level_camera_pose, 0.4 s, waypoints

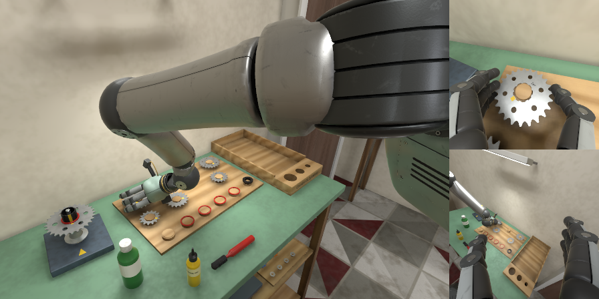R 352 66 750, -92 28 28, 19 -31 93, 126, tips 0 -75 145, 23 74 147, 0 74 147, -23 74 147. L -275 566 691, -75 57 32, 49 16 86, 88, tips 0 56 145, 23 -49 147, 0 -49 147, -23 -56 146. Base. Camera 603, 1 49 87, 100 -2 0
R588517437408528528519469593126t500500500i500500500m500500500r500500500 L431642423425557532549516586088t500500500i500500500m500500500r500500500 B500500500

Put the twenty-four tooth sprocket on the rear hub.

L432642423425557533550517585088t500501500i500499500r500499500
